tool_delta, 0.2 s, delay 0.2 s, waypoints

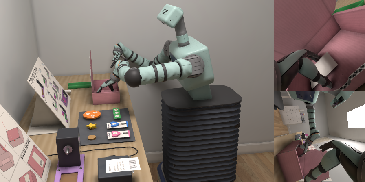R -166 544 1930, -42 60 -68, 29 -62 -73, 81, tips 13 -10 103, 18 89 104, 3 90 105. L -194 674 1686, 0 100 0, 99 0 15, 75, tips 12 5 105, 18 -83 105, 3 -83 105. Base. Camera 690, -1 36 93, 100 3 0

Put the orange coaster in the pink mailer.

R500501500500500499500t500500500i500500500m500500500 L500500499500500500501t500501500i500500500m500500500 B500499500
